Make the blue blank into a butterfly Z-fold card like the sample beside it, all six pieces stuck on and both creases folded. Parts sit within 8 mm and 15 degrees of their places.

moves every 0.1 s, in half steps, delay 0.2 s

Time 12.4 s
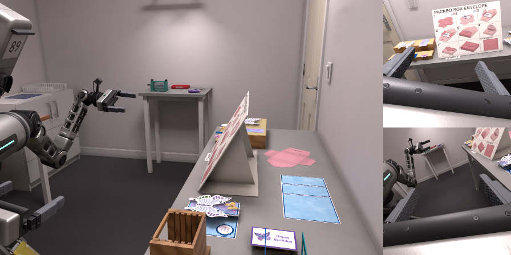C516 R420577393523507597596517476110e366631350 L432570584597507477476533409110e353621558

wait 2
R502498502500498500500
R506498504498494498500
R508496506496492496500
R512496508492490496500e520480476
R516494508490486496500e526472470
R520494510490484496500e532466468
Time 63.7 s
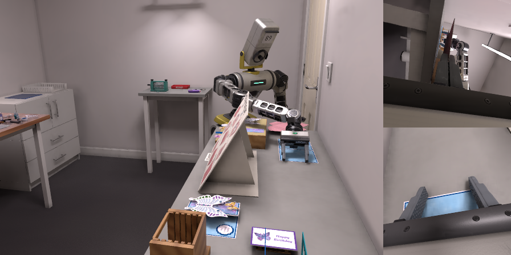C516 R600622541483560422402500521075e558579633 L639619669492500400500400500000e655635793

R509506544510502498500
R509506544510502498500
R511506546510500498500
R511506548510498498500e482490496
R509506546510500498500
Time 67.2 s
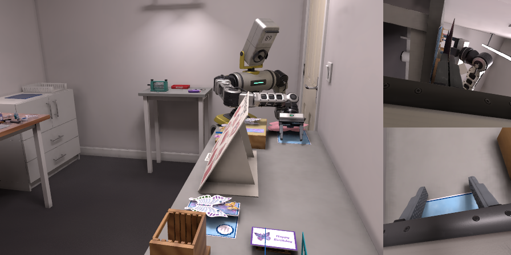C516 R612619595485571431402500521075e548576632 L639618669492500400500400500000e654635793

R496468494498500500500 L500498498
R486440490496498500500 L498488494502500500500
R472422486494494502500 L496476484506500500500
R456412485492492502500e450452499 L495458464510500500500e513526428
R442416483492492502496 L491448444514500498500
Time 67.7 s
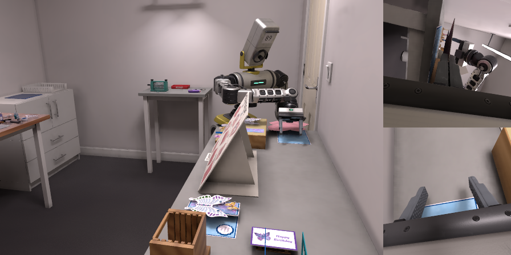C516 R609607592486569429402500519075e544570631 L639616667492502400500400498000e656636790

R428426485490492502500 L487448428514498498500
R416436487490492502497 L483456416514498498500
R408446489490492502500 L479466410514498500500
R406456491490492500497 L479474406512498500500
R402464493490490500500 L479482404510498500500
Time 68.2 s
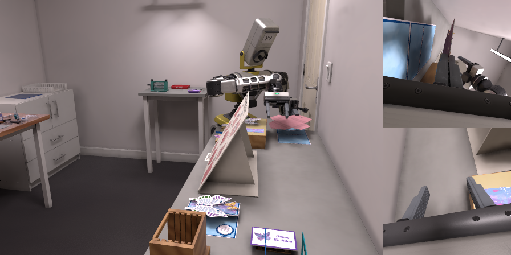C516 R591589589491562422401500512068e527563633 L636604649493513401499401487000e657642761

R400470495492490502496 L477488404510498498500e469476396
R402476497494492502500 L477494404510498498500
R410480497494494500500 L479498402508498500500
R432488497496496500500 L479500402506498500500
R458494499498496500500 L479504402506498500500
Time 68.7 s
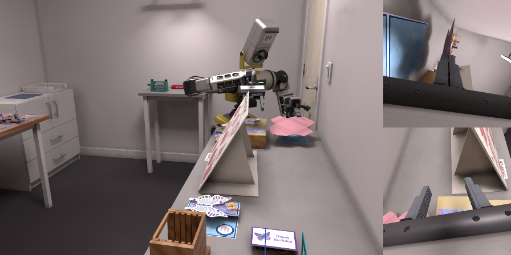C516 R565580588497556417400500503061e499564645 L629600623495523403499403477000e650637729

R482498500498498500500 L479508402506498500500e485452430
R494500500 L479512402506498500500e497442432
L477516402506498500500e509432432
L477520404506498500500e515422434
L479524410504496500500e507418438
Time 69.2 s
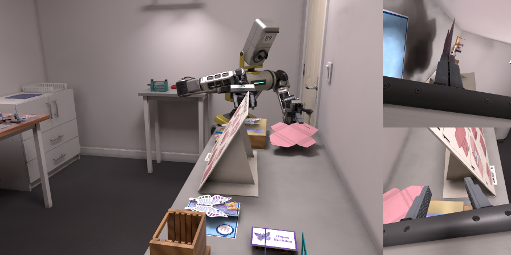C516 R557579587499554416400501501061e490566652 L623602596497529404499404471000e646624709

L483526418504496502500e495416446
L487524438e489432460
L493518462e488456476
L498510484500500500500e496478488
L502504496e500494496
